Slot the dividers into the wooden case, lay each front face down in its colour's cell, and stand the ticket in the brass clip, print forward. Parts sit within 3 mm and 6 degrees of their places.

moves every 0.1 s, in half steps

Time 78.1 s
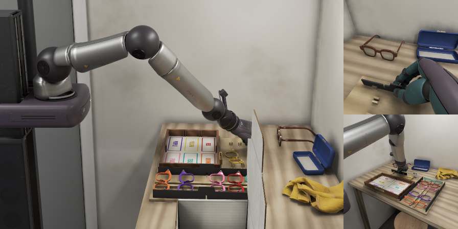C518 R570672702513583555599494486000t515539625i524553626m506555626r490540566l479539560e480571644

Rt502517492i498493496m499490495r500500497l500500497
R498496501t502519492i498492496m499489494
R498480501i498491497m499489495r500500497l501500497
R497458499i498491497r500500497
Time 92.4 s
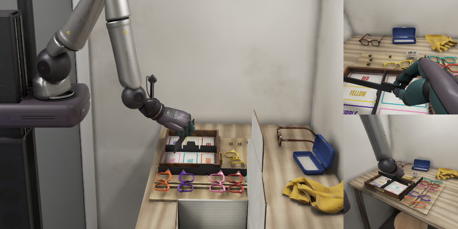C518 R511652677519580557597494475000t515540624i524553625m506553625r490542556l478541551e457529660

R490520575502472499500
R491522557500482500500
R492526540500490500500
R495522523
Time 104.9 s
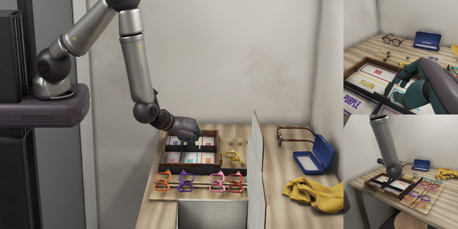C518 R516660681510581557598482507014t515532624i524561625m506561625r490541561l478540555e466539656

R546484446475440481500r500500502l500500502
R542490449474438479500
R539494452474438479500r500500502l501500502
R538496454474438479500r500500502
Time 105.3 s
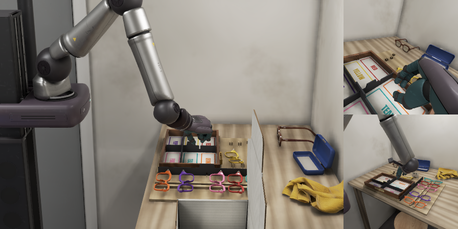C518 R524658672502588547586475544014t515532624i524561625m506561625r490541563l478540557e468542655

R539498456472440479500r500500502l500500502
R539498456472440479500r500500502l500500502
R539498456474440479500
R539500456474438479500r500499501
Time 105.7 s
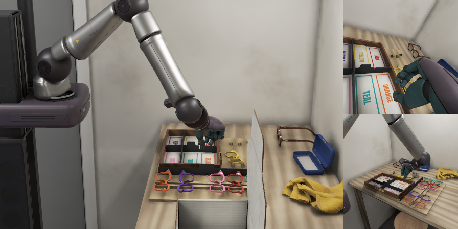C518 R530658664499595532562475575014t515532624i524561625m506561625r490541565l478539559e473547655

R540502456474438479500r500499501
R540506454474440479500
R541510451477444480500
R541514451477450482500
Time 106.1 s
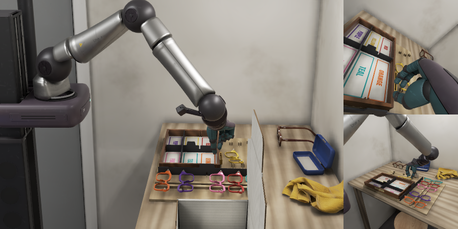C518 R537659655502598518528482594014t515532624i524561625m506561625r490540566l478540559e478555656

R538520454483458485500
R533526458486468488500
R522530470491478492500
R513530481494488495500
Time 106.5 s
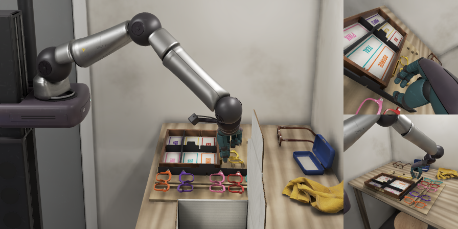C518 R544664648506599510507490599014t515532624i524561625m506561625r490540566l478540559e482564654

R506522492
hold
hold
hold
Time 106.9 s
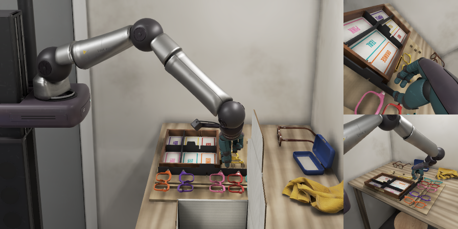C518 R545666646507599509504491599014t515532624i524561625m506561625r490540566l478540559e483567653

R500514500
R500530500
R500538500500502500500
R500532500t500505500i500495500m500496500
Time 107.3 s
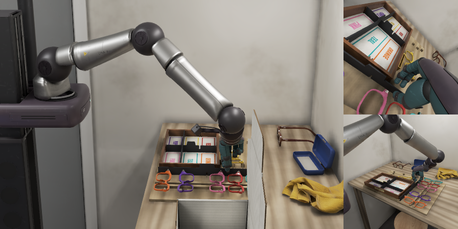C518 R545671646507599509505491599014t515533624i524561625m506561625r490540566l478540559e484570653

R498520501
R498510501t500505500i500494500m500496500
R498504501t500505500i500494500m500495500
Rt500504500i500494500
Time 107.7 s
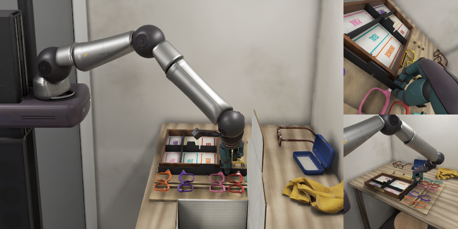C518 R545673646507599509505491599002t515538625i524555626m506555625r490540566l478540559e484572653

Rt500504500m500495500
Rt500502499i499497499m500500499
Rt501510496i498494497m500497498r500500499l501500499
Rt502519492i497491496m499494496r500500497l501500497
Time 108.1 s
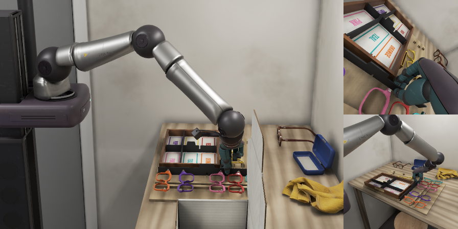C518 R545673646507599509505491599000t515539624i524553626m506554625r490540565l479540559e484572653

R498490501t503524490i497488495m499491495
R500476500501500504500t503522491r500500497
R500460500501500508500t503521491m500490495r500500497l500500498
R502450499500500515500l500500498
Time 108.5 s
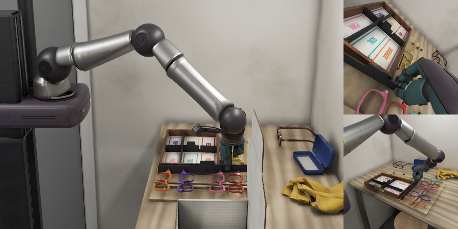C518 R545669646504599509505491599000t515541624i525553626m507554624r490540562l479540556e484571653

R500448500500500515500r500500497l500501498e500494500
R500454500502500512500
R498466501501500508500r500501497l500501498
R498480501
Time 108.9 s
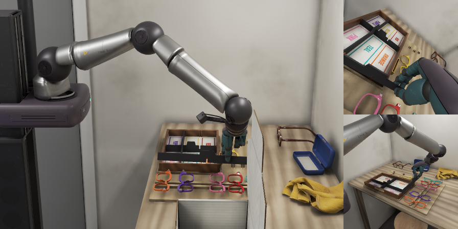C518 R545662646498600510506491599000t515541624i525552626m507554624r490540559l478541554e484570653

hold
Rt503521491r500501498l500501498
hold
hold
R497480503500504500500r499501499
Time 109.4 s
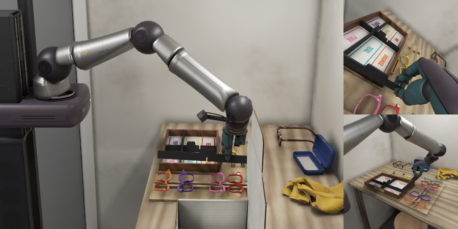C518 R545662646497600509506491599000t515541624i525552626m507554624r490541556l478542551e484569654

R494464508500510500500
R485456519499524498500
R474460531499542498500
R468470538499556496500
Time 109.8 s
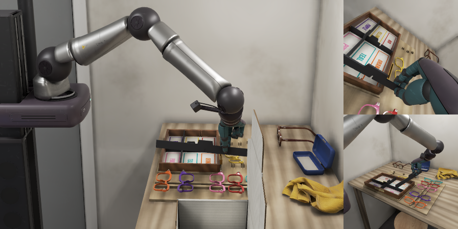C518 R543655650499600509522491597000t515541624i525552626m507554624r490542556l478542551e481560656

R467478540499564496500
R468488539497566499500
R470492537497566499500e451422530
R469496535497568499500
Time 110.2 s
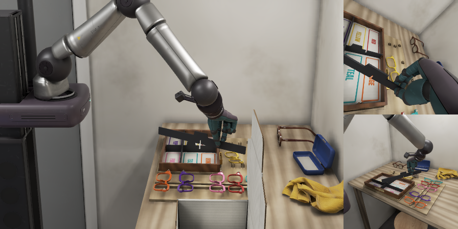C518 R538653656504600508557491582000t515541624i525552626m507554624r490542556l478542551e473544663

R471496534497568497500
R471498534497568497500
R471498534497566497500
R471500534497566497500
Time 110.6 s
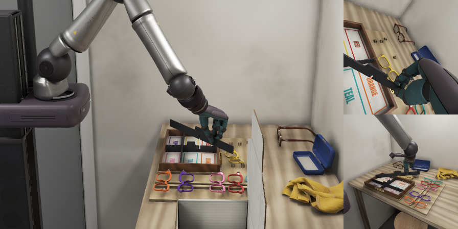C518 R534653662509600504584491553000t515541624i525552626m507554624r490542556l478542551e465534668

R471500534497566499500t504521491r500501500
R469504535497568499500e476470558
R468506538499566498500e487480590
R468508538497562499500
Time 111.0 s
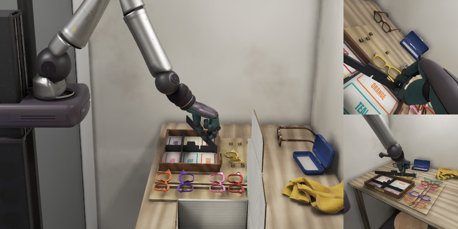C518 R530654668510599499598490517000t515541624i525552626m507554624r490543556l478542551e460528676

R470508537497556499500
R473510534497548499500
R474516531499540498500
R480520523499526498500
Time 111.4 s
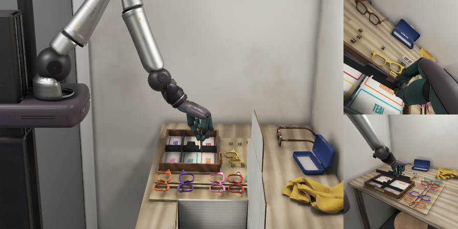C518 R525657674509599495599490491000t515541624i525552626m507554624r490543556l478542551e459529696

R486522515499514498500
R493516504499506498500
hold
hold
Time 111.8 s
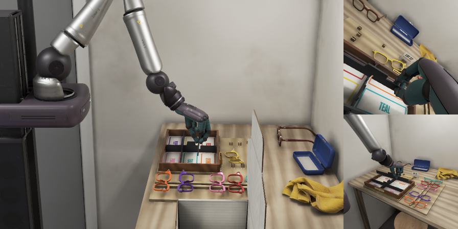C518 R524659675510599495598489486000t515541624i525552626m507554624r490543556l478542551e461532703

hold
hold
R500508500504500501500
R502516499506498500500
R501522497506498500500
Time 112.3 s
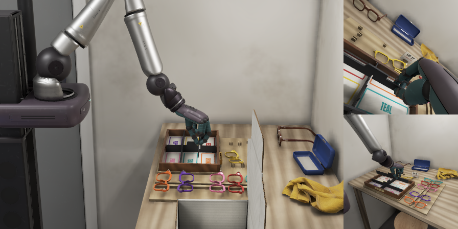C518 R524661676510599497599490487000t515541624i525552626m507554624r490543556l478542551e462532702

R499520498
R497514499504500501500
hold
hold
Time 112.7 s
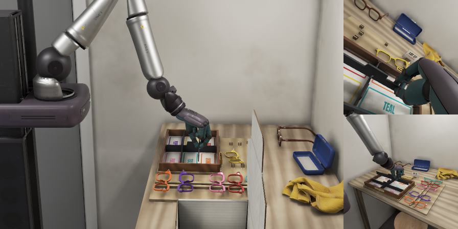C518 R524663676510600499599490487000t515541624i525552626m507554624r490543556l478542551e465534700

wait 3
R499498498
R499498496
hold
hold
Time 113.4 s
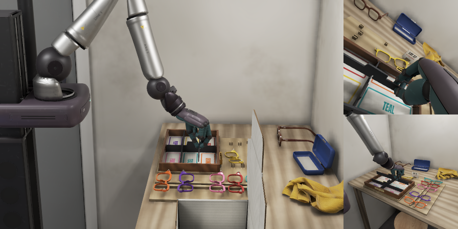C518 R524663675510600499599490487000t515541624i525552626m507554624r490543556l478542551e465534699

hold
R497500499
R497502499501498497500
R497504499
R499506498
R499508498
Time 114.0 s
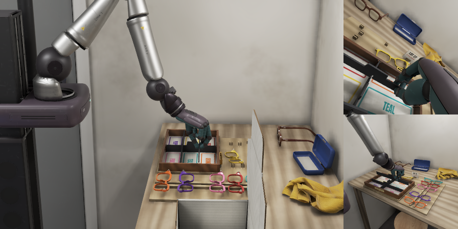C518 R524664675510599499599490487000t515541624i525552626m507554624r490543556l478542551e466535699

R499508498t505521491m498490495
R497506497
R497506497
R497504497
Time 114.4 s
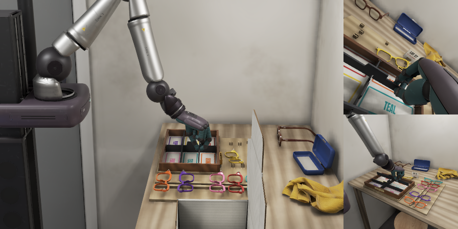C518 R524666675511599499599489488000t515541624i525552626m506554624r490543556l478542551e467536699

R497504497
hold
hold
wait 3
R499500498
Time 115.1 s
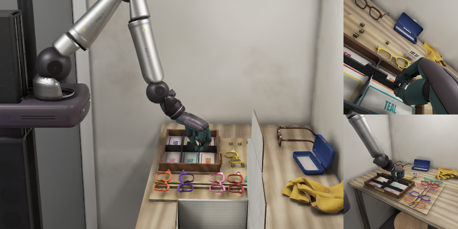C518 R524666675511599499599489488000t516541624i525552626m506554624r490543556l478542551e467537699

R499502498501502502500
R499502498499502503500
R499504498
R499504498498500501500
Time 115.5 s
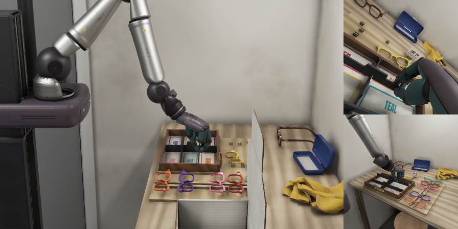C518 R524667675509600499599491487000t516541624i525552626m506554624r490543556l478542551e467537700

R500504500498500501500
R498506501498500501500
R498506501498500501500
R498508501498500501500
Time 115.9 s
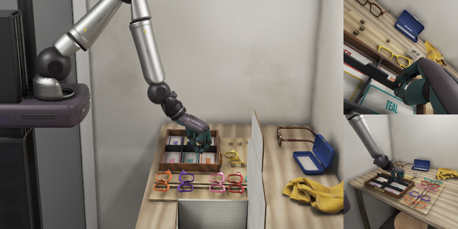C518 R524668675509600497599491487000t515541624i525552626m506554625r490543556l478542551e468538701

R498510501
R497512499
R497514499
R497512499
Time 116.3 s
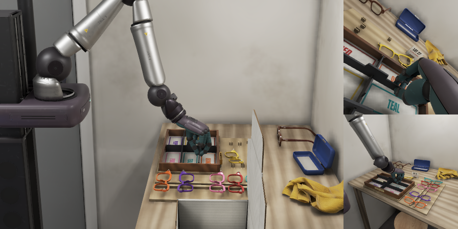C518 R524670675509600497599491487000t515541624i525552626m506554625r490543556l478542551e469540702

R497512499
R497510499
hold
hold
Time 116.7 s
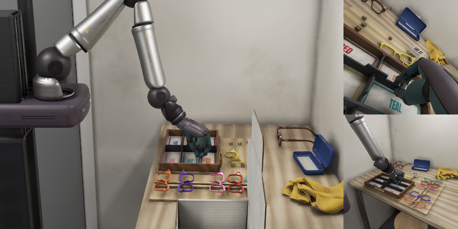C518 R524672675509600497599491487000t515541624i525552626m506554625r490543556l478542551e471541703

hold
R499500498498500501500t502511496i498494498m499495498
Rt500499500i500499500m500499500
R497498499t500498500i500502500m500502500
R497494499t500496500i500504500m500504500
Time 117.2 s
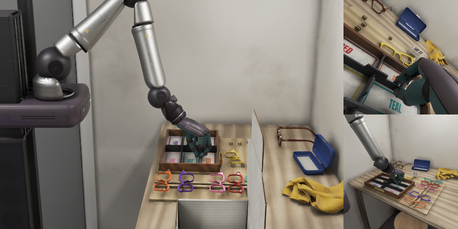C518 R525672675509600496599491487001t515538624i525553626m506554625r490543556l478542551e471541703

R497478499t500494500i500510500m500507500r500499502l500499501
R497460499t500494500i499508499m500507500r500497503l501498505
R497442499t500496500i499505499m500503500r500498506l500499503
R497434499t500499500r500499504l501498504
